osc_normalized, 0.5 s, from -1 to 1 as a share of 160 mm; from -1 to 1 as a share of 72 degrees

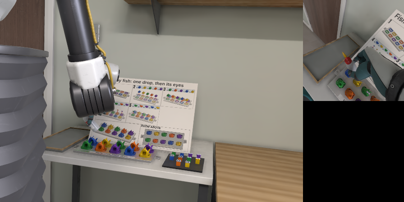R 458 -262 103, -2 24 -97, 100 -5 -4, 14, tips 15 26 124, 15 65 126, 7 45 62, -10 43 56, -22 42 51. Base. Camera -623 -263 336, 97 -21 -13, -21 -98 6

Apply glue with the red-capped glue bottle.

[0.100, 0.450, -0.076, 0.391, -0.089, -0.091, 0.99, 0.000, 0.000, 0.000, 0.000, 0.000, 0.000, 0.000, 0.000, 0.000, 0.000, 0.000, 0.000, 0.000, 0.000, 0.000, 0.000, 0.000, 0.000]
